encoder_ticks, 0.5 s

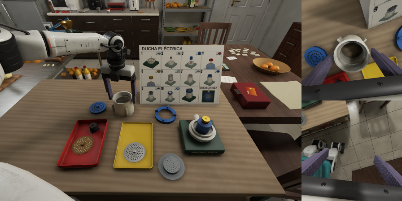R joints 7 137 24 105 -35 101 -152, 301 -321 403, 0 0 -100, 0 -100 0, 128. L joints 103 51 -114 75 -78 79 35, 536 387 83, -1 0 -100, 25 -97 0, 107. Torso joints 372. Base. Head 27 41. Camera 145 38 509, 67 34 -66, 45 -89 0
2133,3605,2317,3241,1645,3199,317,128,3222,2631,747,2896,1160,2952,2441,107,372,0,0,2048,2354,2514

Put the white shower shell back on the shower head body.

2133,3605,2317,3241,1645,3199,317,128,3218,2630,747,2895,1158,2947,2441,67,372,0,0,2048,2354,2514
